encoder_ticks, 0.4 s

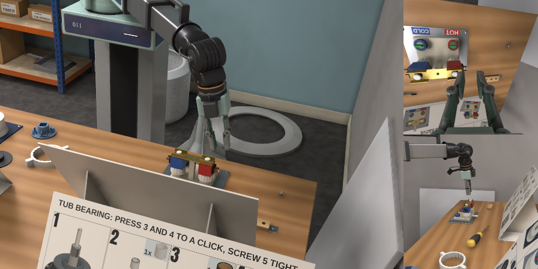R joints -43 89 148 148 10 -78 37, 604 576 137, 2 25 -97, -9 97 24, 22. Torso joints 663. Base. Camera 1582 765 752, -83 -20 -51, -28 96 8
1554,3059,148,148,2160,1157,2472,22,663,0,0,2048

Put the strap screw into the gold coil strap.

1513,3062,167,167,2117,1132,1984,22,663,0,0,2048
